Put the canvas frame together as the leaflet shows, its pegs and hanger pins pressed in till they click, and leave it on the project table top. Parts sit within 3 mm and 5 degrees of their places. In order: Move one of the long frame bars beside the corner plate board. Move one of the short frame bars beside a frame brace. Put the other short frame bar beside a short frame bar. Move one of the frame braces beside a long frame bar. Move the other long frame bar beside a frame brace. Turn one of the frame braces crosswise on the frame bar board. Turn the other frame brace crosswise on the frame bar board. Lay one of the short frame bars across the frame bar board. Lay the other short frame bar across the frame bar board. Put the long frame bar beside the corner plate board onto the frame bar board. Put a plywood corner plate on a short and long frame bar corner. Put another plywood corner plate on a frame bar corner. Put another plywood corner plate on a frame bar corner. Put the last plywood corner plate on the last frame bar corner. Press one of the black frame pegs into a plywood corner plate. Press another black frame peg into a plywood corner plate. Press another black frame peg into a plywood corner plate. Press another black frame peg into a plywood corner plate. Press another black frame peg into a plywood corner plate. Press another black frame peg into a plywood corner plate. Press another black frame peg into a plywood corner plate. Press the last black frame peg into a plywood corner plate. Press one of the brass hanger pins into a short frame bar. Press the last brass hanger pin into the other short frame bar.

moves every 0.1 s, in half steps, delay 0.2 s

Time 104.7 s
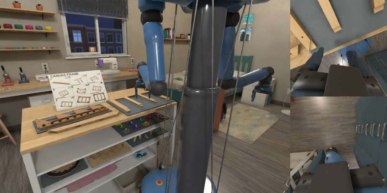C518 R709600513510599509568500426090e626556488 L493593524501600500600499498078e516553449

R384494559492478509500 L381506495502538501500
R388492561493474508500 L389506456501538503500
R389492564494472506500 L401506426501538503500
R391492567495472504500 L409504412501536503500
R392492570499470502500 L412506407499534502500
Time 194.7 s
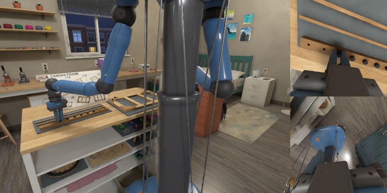C518 R576593499500600500599500510093e589547421 L365611467500600500566500575013e444551454

hold
L500476500
L502452501
L516442509500502500500
L538444519
L570466535498502499500
L598488550498504499500
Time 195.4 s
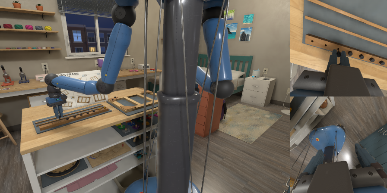C518 R575593499500600500599500510093e589547421 L367602467500600500566500575013e445552454

L610498557501504498500
L615500557501504498500
L615502557501504498500
L615502557501504498500
L616502558501504498500
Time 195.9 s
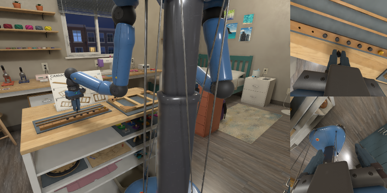C518 R576593499500600500599500510093e589547421 L392597480499600500568501573013e465556453

L616500558501504498500
L615500557501504498500
L615502557501504498500
L615502557501504498500
L616500558501504498500
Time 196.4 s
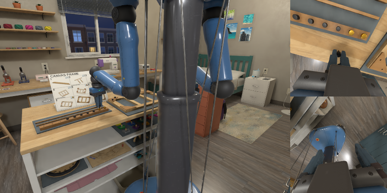C518 R576593499500600500599500510093e589547421 L421597494499600499571501571013e482556443

L615500560501504498500
L615502557501504498500
L613502556502504497500
L603500553502504497500
L580500540501504498500
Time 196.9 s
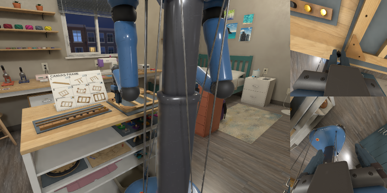C518 R576593499500600500599500510093e589547421 L455597511499600499574501567013e479556437

L553500528
L528500516
hold
hold
hold
